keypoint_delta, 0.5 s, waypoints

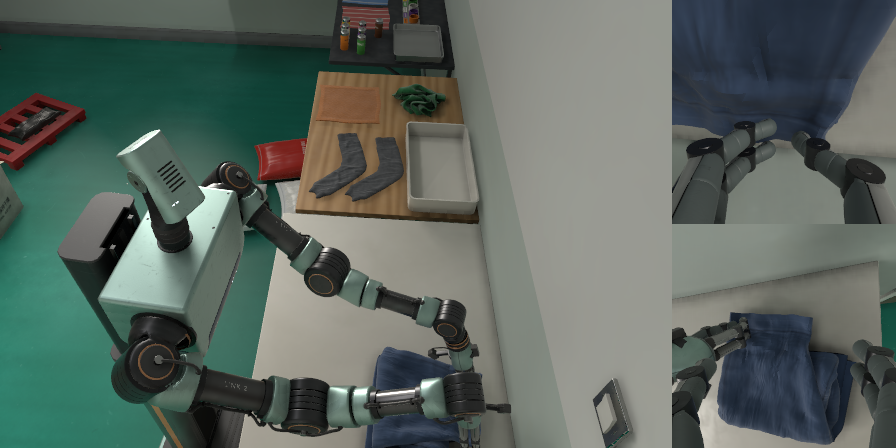R 311 1122 448, 28 93 23, -9 27 -96, 125, tips 0 -72 146, 12 70 146, -12 70 147. L 369 1267 591, 36 90 -24, 23 16 96, 13, tips 0 16 145, 12 -15 147, -12 -15 147. Base. Camera 1336, 1 74 67, 100 -1 0

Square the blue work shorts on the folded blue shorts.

R500500500501499504500501496t500500500i500500500m500500500 L498517501501501505499500496t500500500i500500500m500500500 B500500500
